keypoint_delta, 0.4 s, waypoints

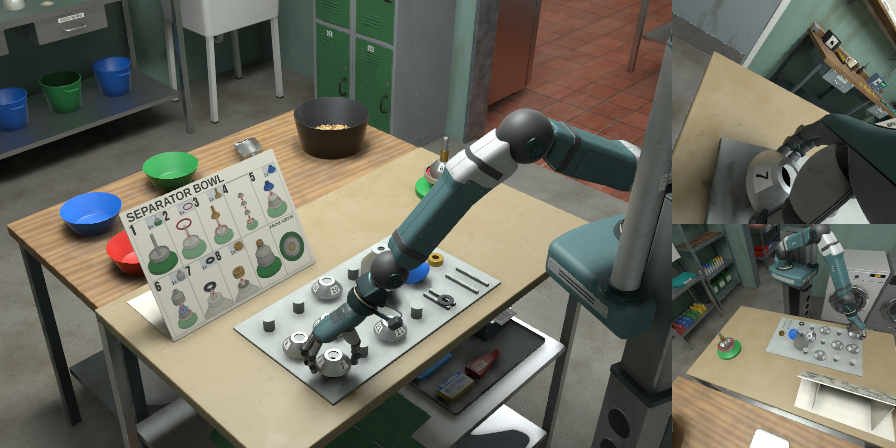R -8 1116 1172, -1 100 0, -98 -1 -20, 69, tips 15 4 124, 24 87 125, 7 88 125. Base. Camera 1158, 0 55 83, 100 0 0

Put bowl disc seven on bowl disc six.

R516458538486500494514500508t500506500i500497500m500497500 B500500500
